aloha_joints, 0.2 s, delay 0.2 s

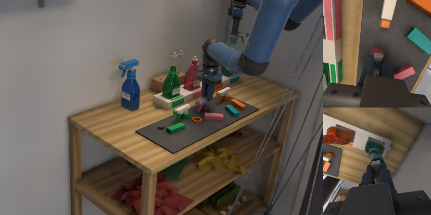R joints 14 30 81 0 -111 -45, 588 -343 254, 0 0 -100, 51 -86 0, 17. L joints -28 10 76 2 -85 -63, 447 11 64, 0 -5 -100, -100 1 0, 17. Torso joints 832. Base. Camera -515 1377 828, 59 -67 -45, -72 -69 7
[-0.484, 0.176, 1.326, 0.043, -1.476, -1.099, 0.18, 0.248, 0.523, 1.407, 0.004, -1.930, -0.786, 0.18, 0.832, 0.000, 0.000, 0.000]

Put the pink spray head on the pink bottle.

[-0.486, 0.168, 1.389, 0.041, -1.527, -1.017, 0.09, 0.248, 0.522, 1.409, 0.004, -1.931, -0.786, 0.10, 0.832, 0.000, 0.000, 0.000]
